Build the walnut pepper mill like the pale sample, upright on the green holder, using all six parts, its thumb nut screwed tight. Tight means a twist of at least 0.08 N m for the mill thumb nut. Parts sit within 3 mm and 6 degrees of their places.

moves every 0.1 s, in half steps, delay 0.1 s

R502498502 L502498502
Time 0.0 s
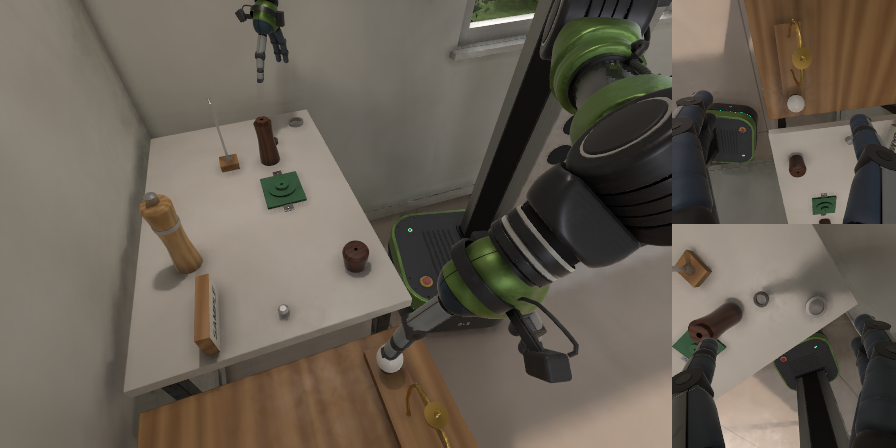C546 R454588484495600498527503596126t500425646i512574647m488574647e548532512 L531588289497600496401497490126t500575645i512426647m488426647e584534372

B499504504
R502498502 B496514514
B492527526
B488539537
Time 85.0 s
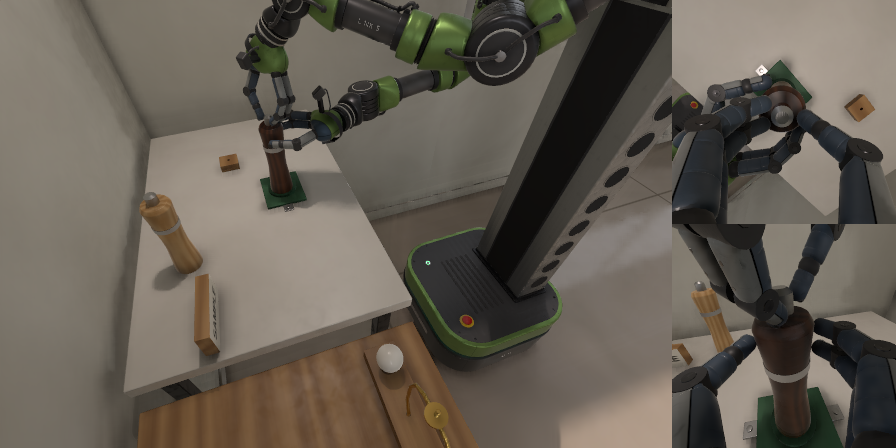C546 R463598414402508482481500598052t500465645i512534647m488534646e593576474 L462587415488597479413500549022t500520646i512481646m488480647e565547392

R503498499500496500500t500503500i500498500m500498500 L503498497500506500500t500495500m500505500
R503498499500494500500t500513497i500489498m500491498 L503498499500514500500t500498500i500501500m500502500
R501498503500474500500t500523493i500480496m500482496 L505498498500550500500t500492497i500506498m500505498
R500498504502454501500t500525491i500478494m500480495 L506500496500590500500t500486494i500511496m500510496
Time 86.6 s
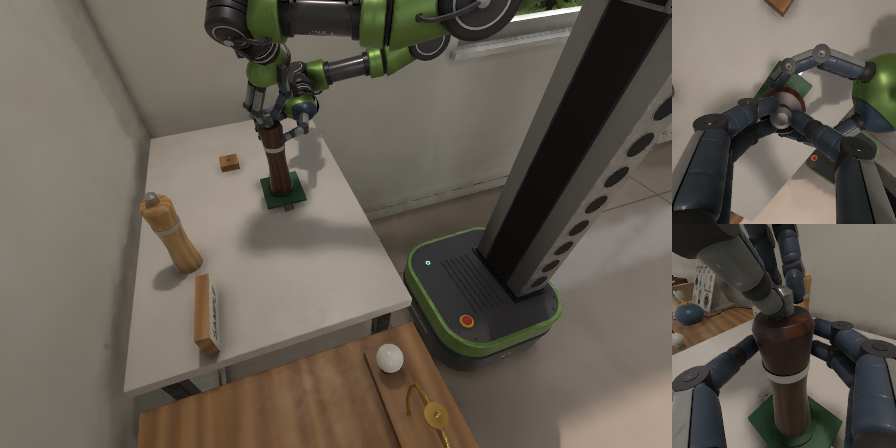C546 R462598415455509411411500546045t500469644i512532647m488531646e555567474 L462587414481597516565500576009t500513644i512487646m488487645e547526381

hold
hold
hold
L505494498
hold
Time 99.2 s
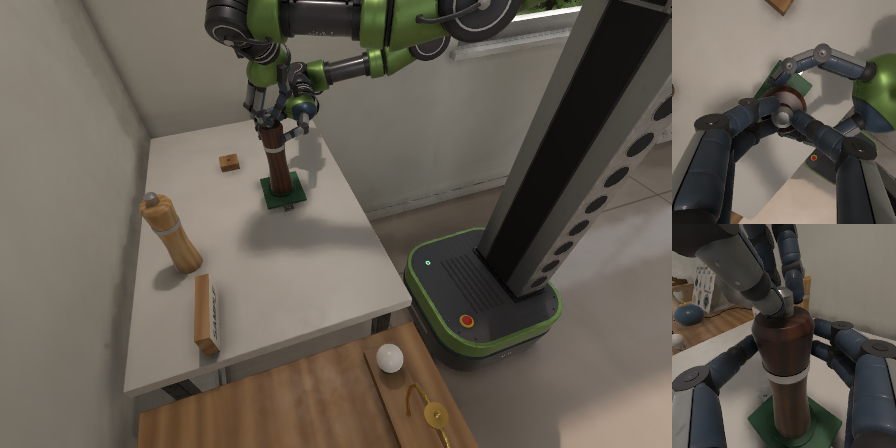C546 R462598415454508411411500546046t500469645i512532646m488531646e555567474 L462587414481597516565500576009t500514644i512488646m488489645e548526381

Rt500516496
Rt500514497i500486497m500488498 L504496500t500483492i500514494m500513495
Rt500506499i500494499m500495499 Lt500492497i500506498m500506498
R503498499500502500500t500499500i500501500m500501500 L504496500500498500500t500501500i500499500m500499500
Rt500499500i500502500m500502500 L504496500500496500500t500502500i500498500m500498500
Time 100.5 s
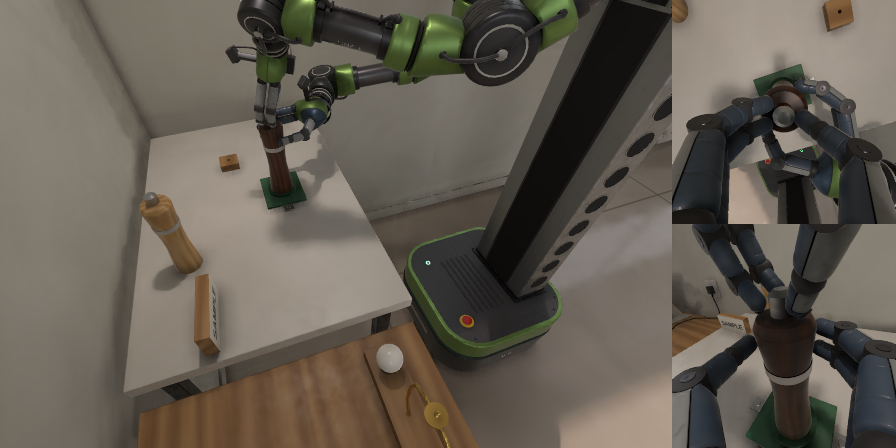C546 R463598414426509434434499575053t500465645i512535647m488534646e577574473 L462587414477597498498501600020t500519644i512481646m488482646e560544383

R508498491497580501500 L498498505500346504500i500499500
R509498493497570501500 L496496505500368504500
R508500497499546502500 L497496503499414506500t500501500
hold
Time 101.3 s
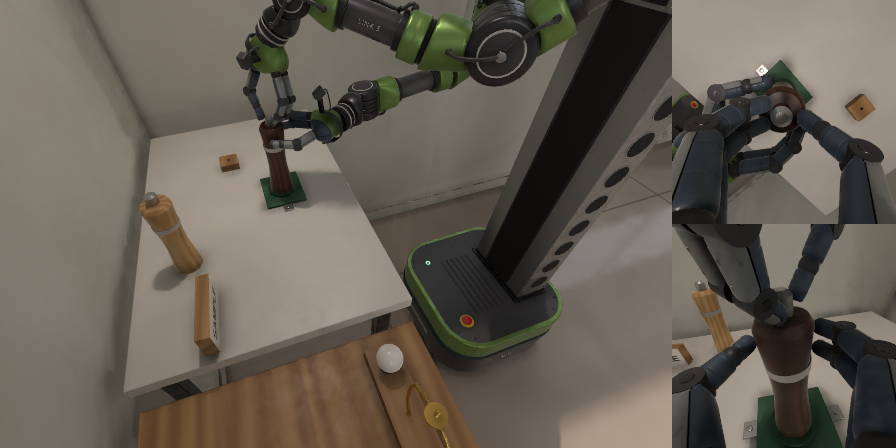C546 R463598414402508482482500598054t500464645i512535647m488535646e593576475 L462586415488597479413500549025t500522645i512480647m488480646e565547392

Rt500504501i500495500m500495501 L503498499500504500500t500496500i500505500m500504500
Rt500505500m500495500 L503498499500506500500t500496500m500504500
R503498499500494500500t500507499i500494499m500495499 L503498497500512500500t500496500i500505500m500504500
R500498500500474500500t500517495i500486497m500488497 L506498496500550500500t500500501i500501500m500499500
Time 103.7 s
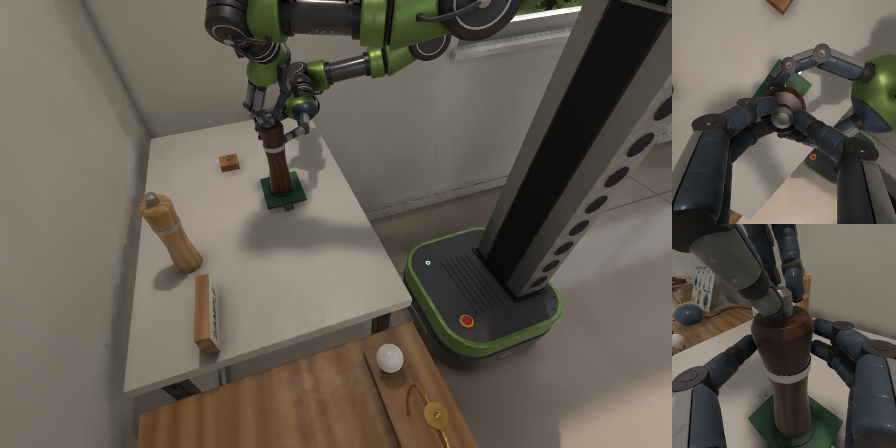C546 R462598415454509412412500547050t500466645i512534647m488533647e556568474 L462587414482597515564500577014t500517644i512485646m488485645e548526381

R507498494500536500500m500502500 L504498502500430500500
R509498493500554500500 L505498504500394500500m500498500
R512496492499566502500m500501500 L507496505501370503500m500499500
R512496492499574502500m500501500 L507496505501356503500i500497500m500499500
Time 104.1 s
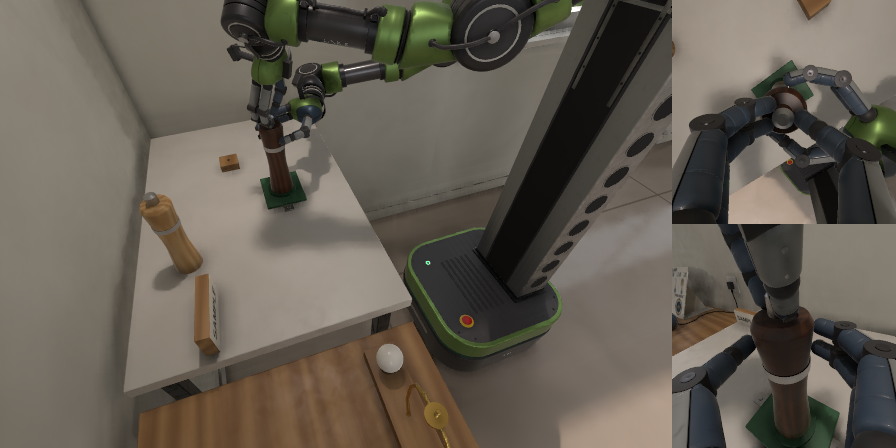C546 R462599415437509423423500564053t500465645i512535647m488534647e566571474 L462587414478597506529501596017t500518644i512484646m488483645e554536381

R512496492497578501500 L504498506501348503500t500501500
R510496491497580501500 L499498506501346503500
R508498491499580502500i500499500 L496498505501346503500m500499500
R508498492499570502500 L496496505500368504500t500502501i500499501m500498501
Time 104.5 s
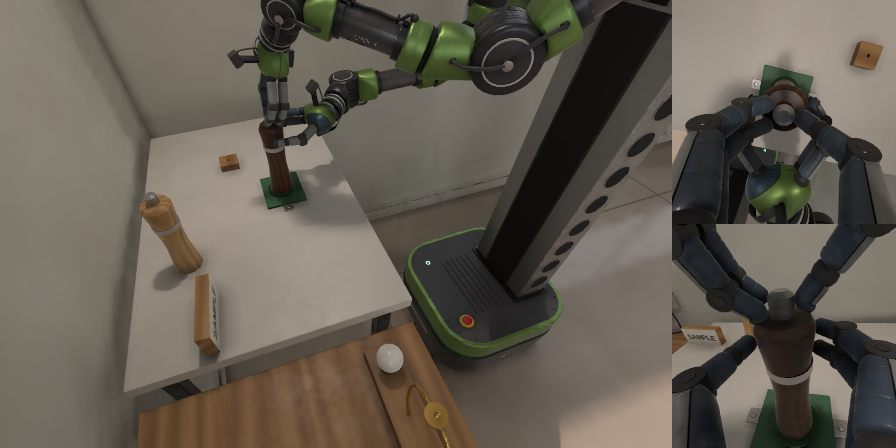C546 R463598414408509462462500593054t500464645i512536647m488535647e589576474 L462587414484597484437502578020t500519644i512481646m488482645e565548388

R508498497500546500500 L497496503499414506500
Li500499500
Li500499500
Lt500501500m500499500
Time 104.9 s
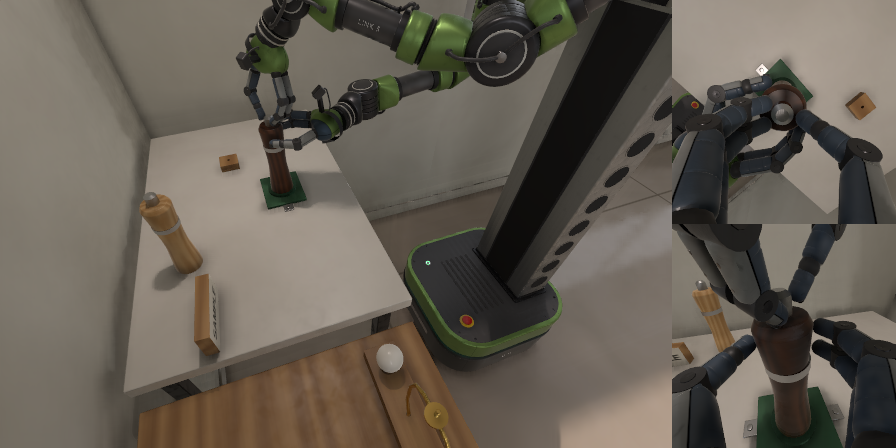C546 R463598414402509482481500598053t500464645i512535647m488535647e593576475 L462586415488597479413500549022t500520645i512480646m488481646e565547392

Rt500499500
Rt500503500i500496500m500497500 Lt500497500i500503500m500503500
Rt500505500i500495500m500495500 L503498499500502500500t500496500i500505500m500504500
R501498498499498502500i500495500m500495500 L503498499500504500500t500496500
Ri500496499 L503498499500506500500t500496500i500505500m500504500
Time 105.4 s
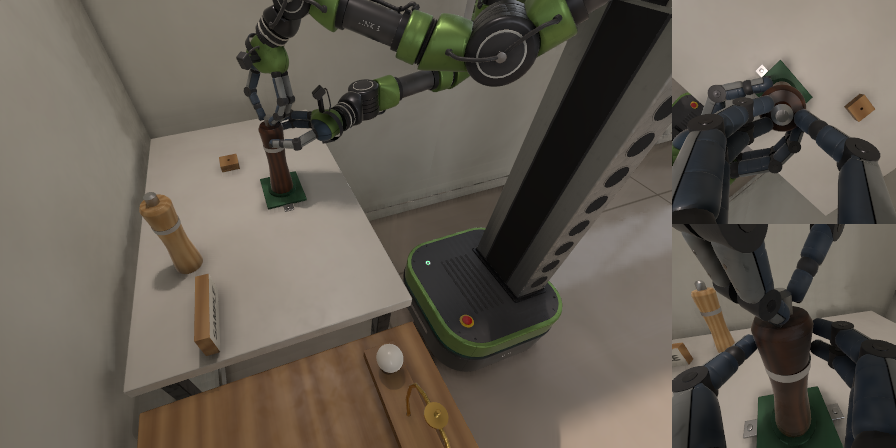C546 R463598414402509482481500598049t500467645i512533647m488532647e593576475 L462586415488597479413500549018t500518645i512483647m488483646e565547392

R503498499500494500500t500516496i500486497m500488497 L503498497500510500500t500496500i500501500m500504500
R501498503500476500500t500528490i500477493m500479494 L505498498500546500500t500501500m500504500
R500498504500454500500t500529489i500475493m500478493 L508500497500588500500t500492497i500508497m500505498
R499498508500436500500t500527490m500478494 L507500494500624500500t500482491i500517493m500512494
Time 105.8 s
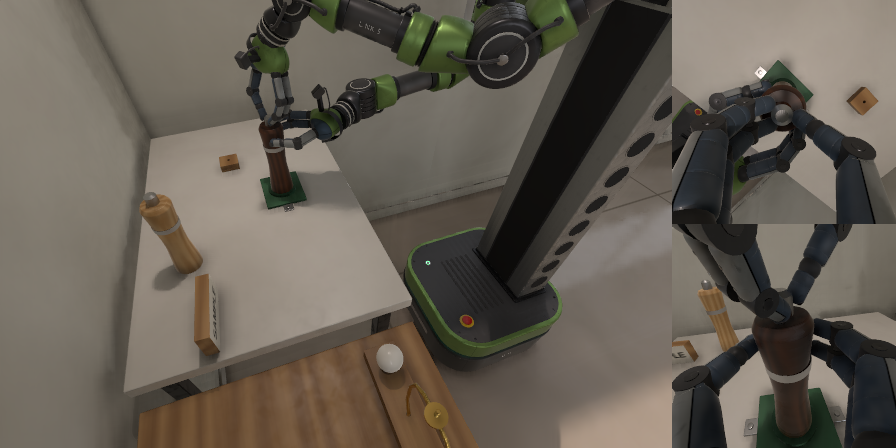C546 R463598414404508474474500597045t500469644i512532646m488531646e593576474 L462586415485597480421501561014t500517645i512483647m488487646e566547391

R498500510502426501500t500525492i500476494m500479494 L507498494500642500500t500472484i500523489m500519490
R495500511502422501500t500524493i500477494 L504496495503652499500t500471483i500524488m500519490
R493500510500422500500t500523493i500478494m500480495 L502496495504654500500i500524488m500520490
R493500510501428498500m500481495 L502494496504644500500m500521490
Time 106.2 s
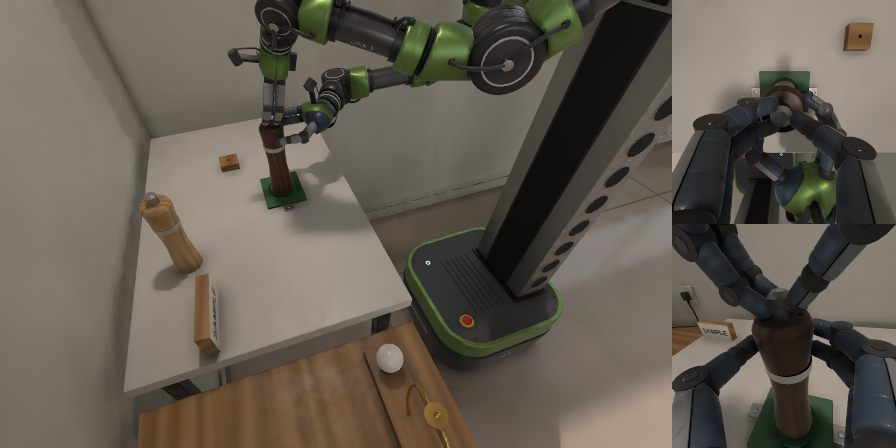C546 R463598414422508438438499578045t500469644i512532646m488530646e582575473 L463587414477597495489502599008t500513643i512486646m488489645e563547384

R494500508501434498500t500522493 L502494496504630500500
R498498505501442498500i500479495m500482496 L503494497503610499500
R500498504501460498500 L505494498503574497500
R504498502 L507494499503540499500
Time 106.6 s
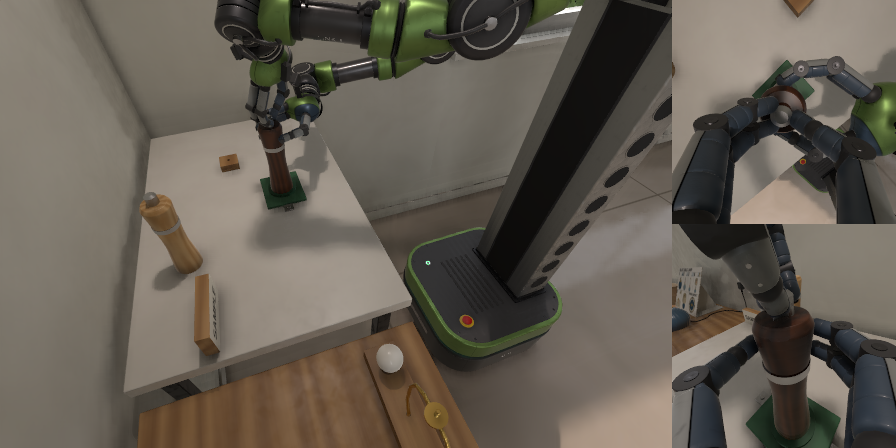C546 R462598415452508413413500549045t500469644i512532647m488530646e557568474 L462587414480597514560501580008t500513643i512486646m488489645e549528381

Rt500521494 L507494499503516499500
Ri500479495
hold
Lt500478489i500520491m500517493
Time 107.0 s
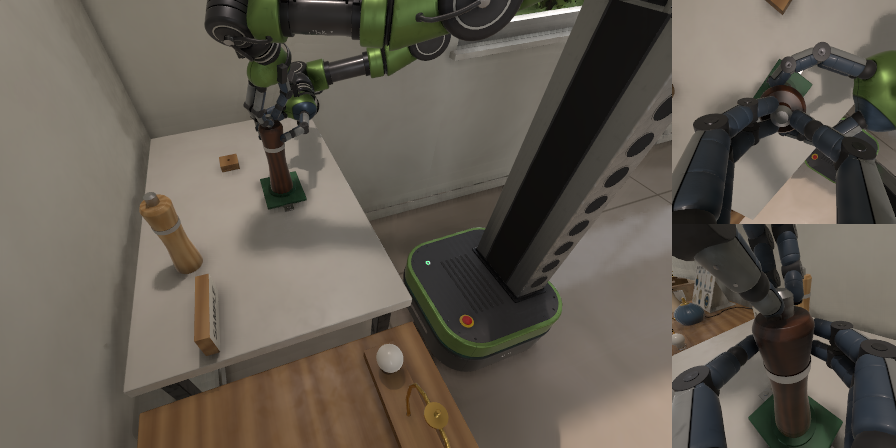C546 R463598415455509411411500546045t500469644i512532647m488531646e555567475 L463587414482597515566501575008t500513643i512486646m488488645e547526381

Rt500520494i500481495m500483496 Lt500482492i500516493m500514494
Rt500510498i500491498m500492498 L504494500502498501500t500491497i500508497m500507498
R503498499500502500500t500499500i500500501m500500501 L504494500502496501500t500500499i500501500m500499500
Rt500498500i500501500m500502500 Lt500501500i500499500m500498500
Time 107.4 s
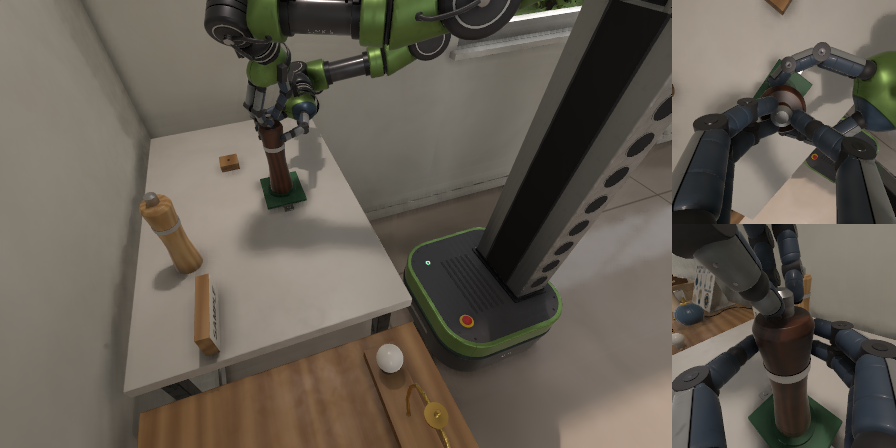C546 R462598416454509411411500546047t500469645i512533647m488532647e555567475 L462587414482597515565500576010t500514644i512485647m488488645e548526381

R503498497500504500500t500497500i500502500m500502500 L504498500500494500500t500502500i500498500m500497500
R504498495499516502500m500502500 L504500500500470500500t500502500i500497499m500497500
R507498494499534502500i500501500m500501500 L504500500500434500500m500497500
R509498493500552500500m500502500 L506498502500398500500t500501499
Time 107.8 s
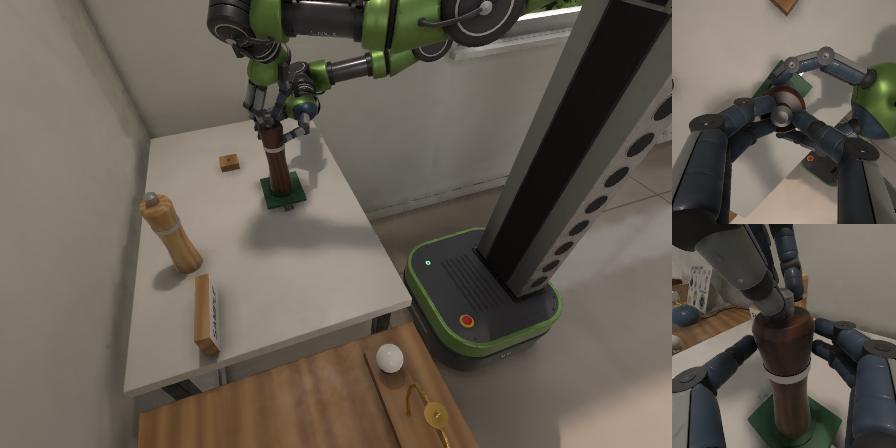C546 R462598415450509414414500550051t500466645i512535647m488534647e557568474 L462587414480597513558501582015t500517644i512483646m488485645e549528381

R512496492500566500500t500499501 L507496503502372501500
R512496492500574500500t500498501 L507496505502356501500
R512496492499578502500 L504498506501350503500
R509498493499580502500 L499498506501346503500
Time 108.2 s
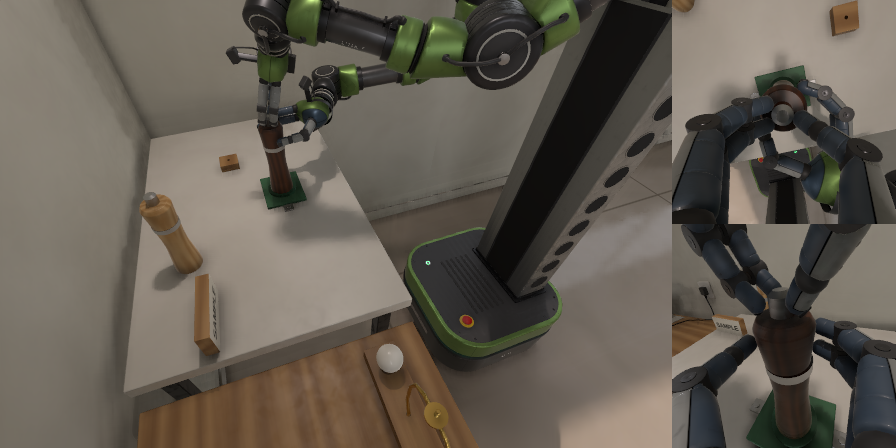C546 R463598414423509437437500578054t500465645i512536647m488535647e576574473 L463587414477597496489501599018t500518643i512482646m488484645e560544383

R508498492499580502500 L496498505500346504500
R507498494499570502500 L494496504500364504500
R508498497499548502500 L497496503500410504500
L499496502500454504500
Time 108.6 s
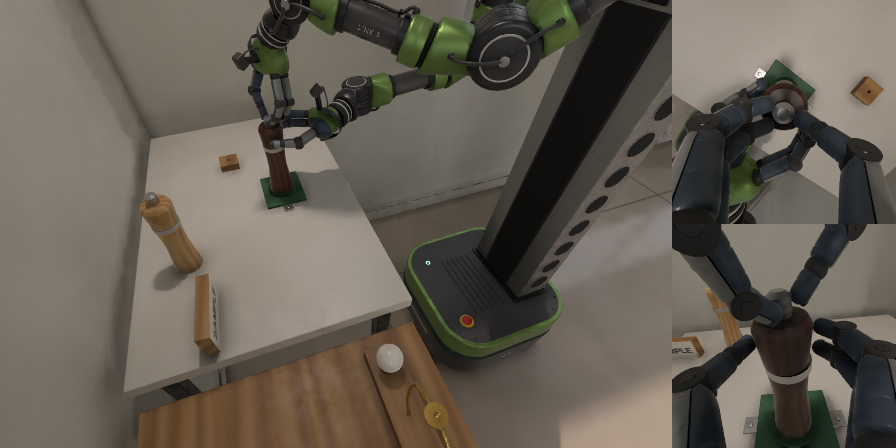C546 R463598414404508475475500597054t500464646i512536647m488535647e591576474 L462587415487597481419501559018t500518643i512482646m488484645e565548389

hold
R503498497500502500500 Lt500501501i500499500m500498500
Lt500502502i500498501m500497501
Lt500503502m500497501
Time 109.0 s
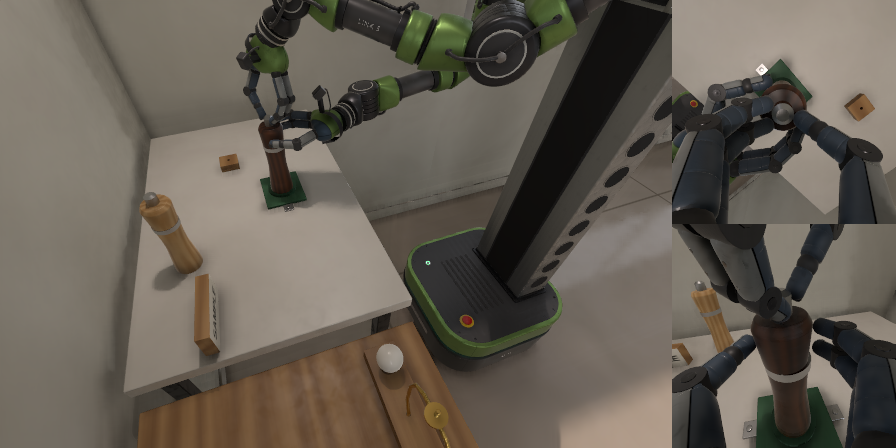C546 R463598414402508482482500598054t500464646i512536647m488535647e593576475 L462586415488597479413500549019t500518644i512481646m488483645e565547392

hold
Lm500498501
hold
L501500498t500501500
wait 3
Rt500505500i500494500m500495500 L503498497500502500500t500495500i500506500m500505500
R501498498500498500500 L503498497500504500500
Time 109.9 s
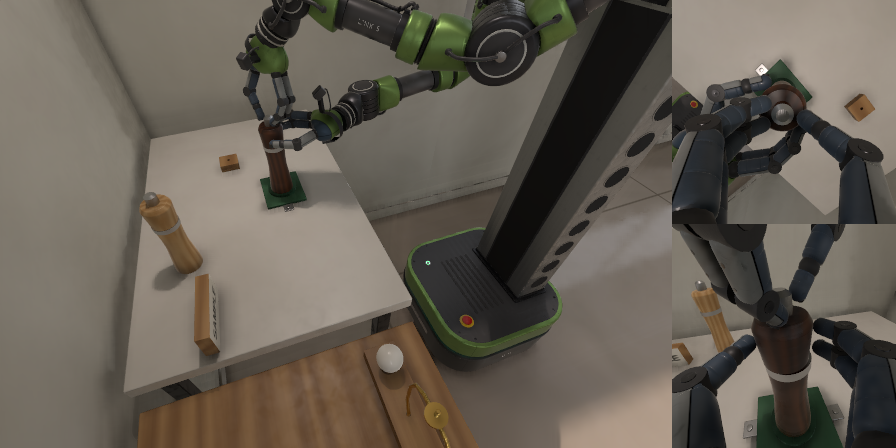C546 R463598414402508481481500598054t500464646i512536647m488535647e593576475 L462587415488597479413500549024t500521645i512480647m488480647e565547392

Rt500505500m500495500 L503500499500506500500i500506500m500505500
R502498501500492500500t500506499i500495499m500496499 L503500499500514500500t500495500i500505500m500506500
R501498503500474500500t500518495i500484496m500487497 L505500498500550500500t500499500i500502500m500503500
R499498506500452500500t500529490i500476493m500478494 L506500496500592500500t500488495i500511496m500510496
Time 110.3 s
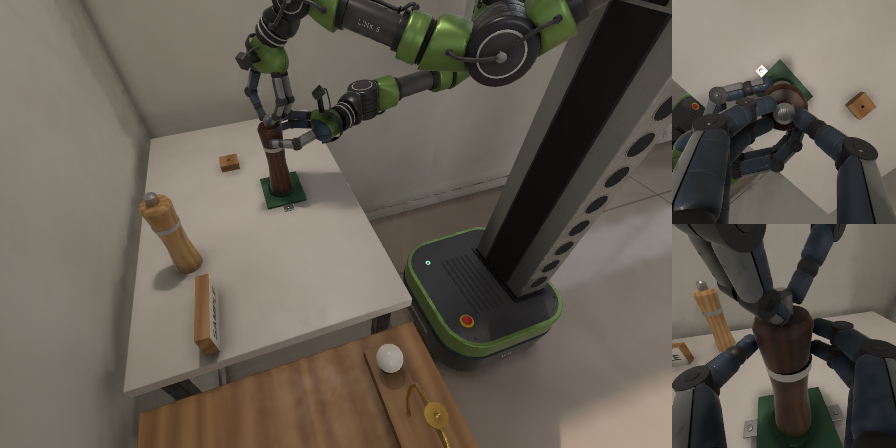C546 R463598414403508479479500598048t500468646i512533647m488531647e592576474 L462586415487597480416500554015t500517646i512485648m488484647e565547391

R497498507500436500500t500527490m500480494 L507502494500626500500t500477488i500520490m500516492
R496498509500426500500t500525492m500480495 L507500494502644501500t500473485i500523489m500519491
R496498509500422500500t500523492i500478494m500481495 L506498496502652501500t500476487m500514494
R493498510502422501500t500522494i500479495m500482496 L503496497504654502500t500474486i500525488m500517492
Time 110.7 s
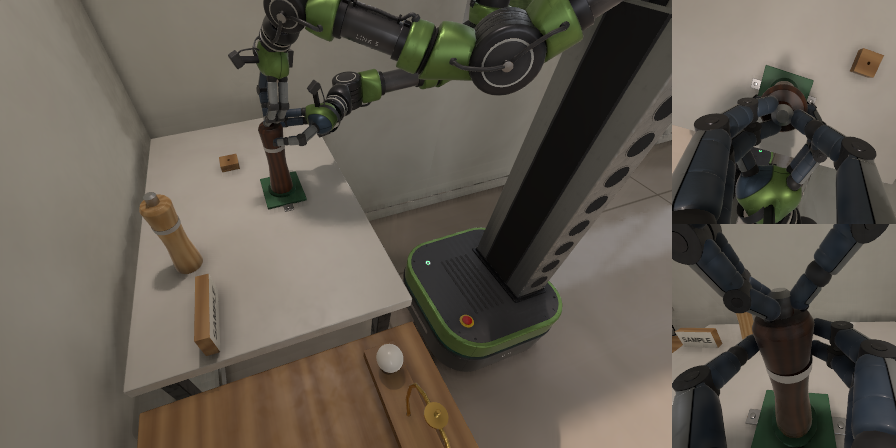C546 R463598414413508451451500587045t500470645i512532647m488531646e586576474 L462587414479597489459502591008t500514644i512486647m488490644e564548386

R494498508500428500500t500521494i500480495 L503496497504642500500t500474485i500526487
R495498507501434498500m500483496 L502496496504628500500m500518492
R498498505501444498500t500520494 L503496497503608499500
R501498503501462498500i500480495 L504494500503572499500t500474486i500528486m500516493
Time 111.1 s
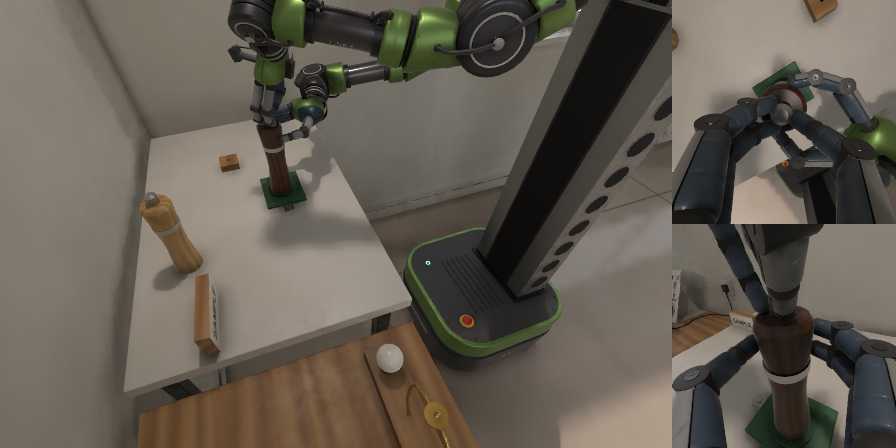C546 R462598415440508420420499560045t500470645i512533647m488531646e565571474 L462587414477597508539502592007t500513643i512485647m488492644e554536381

Li500529485m500510495
Lt500476487i500532484m500500501
Lt500478488i500531484m500496502
L504494500500502500500t500480490i500530486m500495503
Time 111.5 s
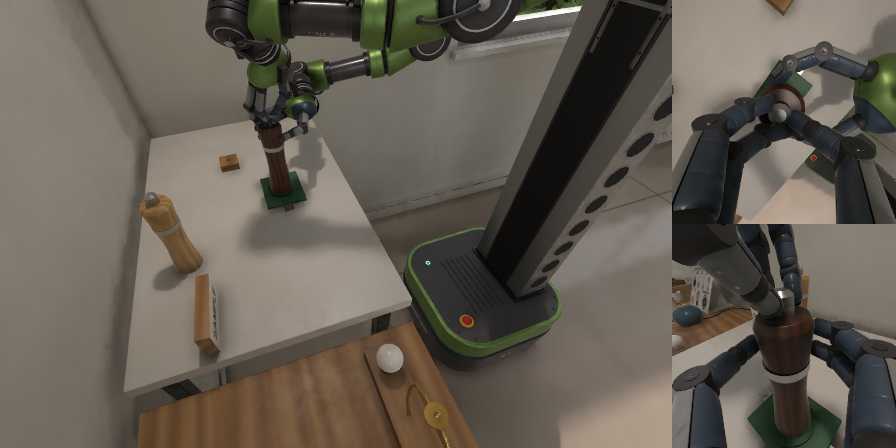C546 R462598416453509412412501547045t500470645i512533647m488531646e556568475 L462587414481597515565500576001t500511643i512483647m488502640e548526381

R504500495501498503500 L503494499t500481490i500526487m500494503
R503500497 Lt500481491i500527487m500493504
Lt500482491i500529485m500492504
Lt500483492i500530485
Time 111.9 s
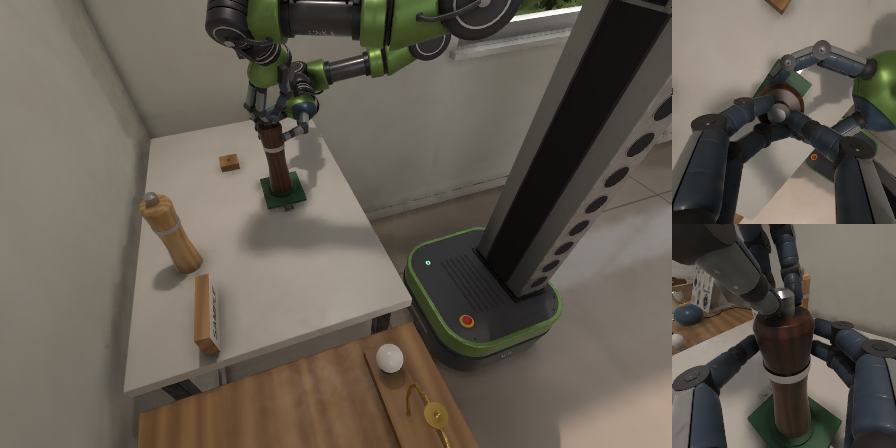C546 R462598416454508412411500546045t500470645i512533647m488531646e555567475 L463587414482597516566500576001t500510643i512483647m488501640e547526381

Rt500518495i500482496m500485497 Lt500485493i500526488
Rt500508499i500492499m500493499 Lt500493497i500512496m500497502
R505498498500502500500t500499500i500501500m500501500 L503494499500496500500t500501500i500499500m500499500
Rt500498500i500502500m500501500 Lt500502500i500499500m500498500
R506498496502504501500t500497500i500502500m500502500 L503494499500494500500t500503500i500498500m500497500
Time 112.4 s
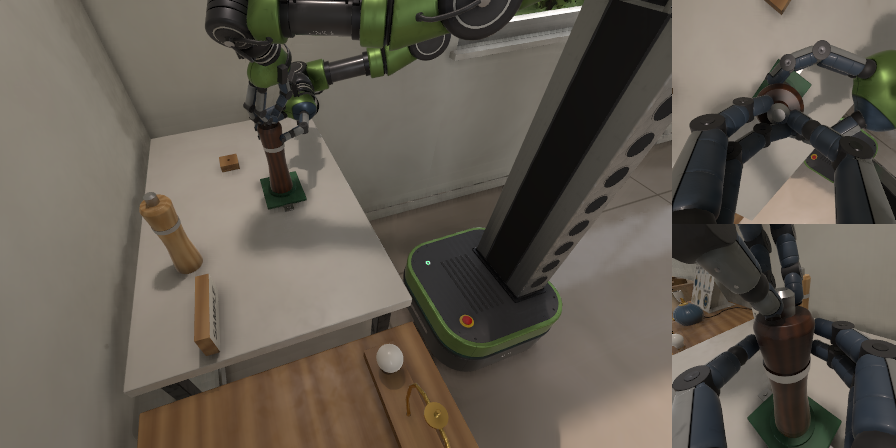C546 R462598416454508412411500546047t500469645i512534647m488532647e555567475 L463587414482597516565500576003t500511643i512481648m488501640e547526381

Rt500496500i500503500m500503500 L503496497500494500500t500503500i500497500m500495501
R503498497500504500500t500490500i500508500m500509500 L505496498500494500500t500510501i500492499m500481504
Rt500484500i500516499m500517499 L505498498500494500500t500517502i500486498m500470506
R503498499500504500500 L504498500500494500500m500464504
